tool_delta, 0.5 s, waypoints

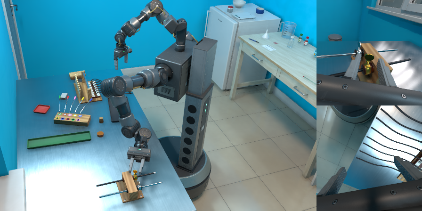R -204 1070 2061, 0 100 0, -47 0 -88, 110. L -52 1136 1118, -14 19 -97, -99 2 14, 38. Base. Camera 2009, 3 56 83, 100 -5 0

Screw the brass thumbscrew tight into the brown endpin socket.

R500500500500500500500 L504500500515487496500 B500500500
